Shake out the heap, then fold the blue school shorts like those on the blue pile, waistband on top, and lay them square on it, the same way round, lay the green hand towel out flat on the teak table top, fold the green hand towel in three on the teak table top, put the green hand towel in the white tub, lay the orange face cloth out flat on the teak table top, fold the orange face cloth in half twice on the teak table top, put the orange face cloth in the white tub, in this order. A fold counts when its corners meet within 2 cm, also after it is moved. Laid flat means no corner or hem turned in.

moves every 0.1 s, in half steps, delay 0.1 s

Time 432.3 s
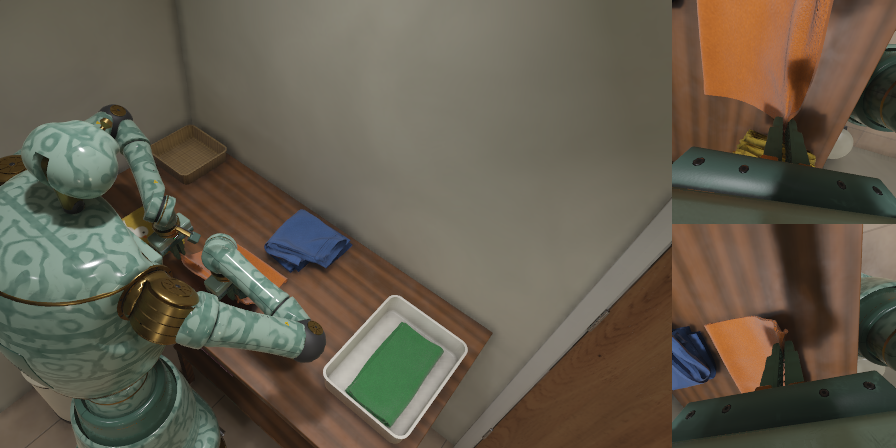C548 R462791437508599510439512422004e511747383 L421792469508599510439513422006e378718522

R480534473 L480534473
R480534473498500502500 L480532475498500502500
R480530475 L480530477496500503500
R482530476498500502500 L482530476
R485528478498500502500 L483528478498500502500
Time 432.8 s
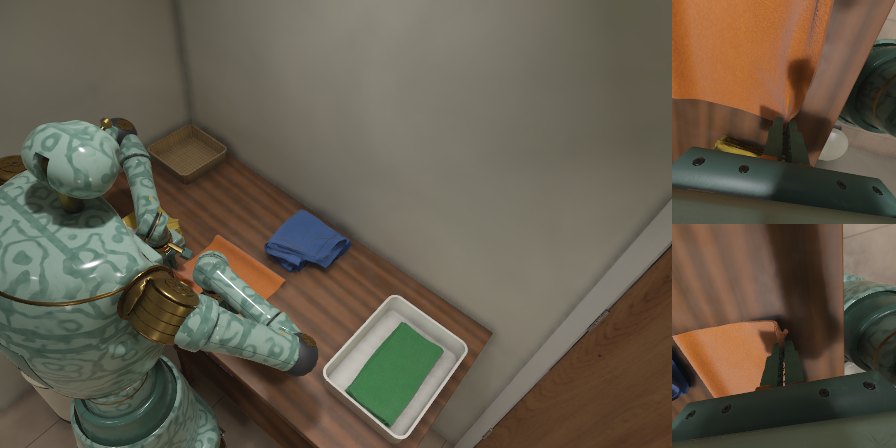C548 R456800430506599508439510421004e507752377 L415801462506599509439511421006e380726519

R485526480496502503500 L485526480496500503500
R485526482496502503500 L485526482496500503500
R485524484496500503500 L485524484496500503500
R490520485496500503500 L490520485494500503500
R494512489496500503500 L495510491
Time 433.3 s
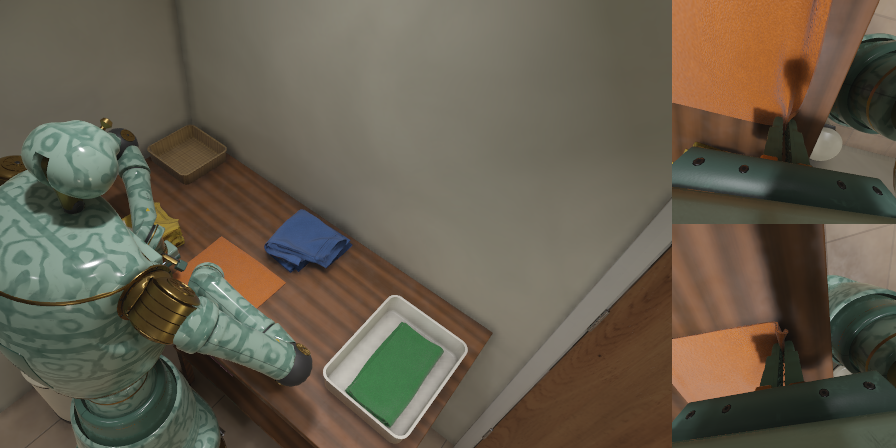C548 R453807425504600505438506421004e504756374 L412807457504600505439506421006e379733517

hold
hold
L500500500
hold
hold
L500500500
hold
L500500500
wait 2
R498502500 L500502500498498502500
R498504500500500500510 L500504500498498502508
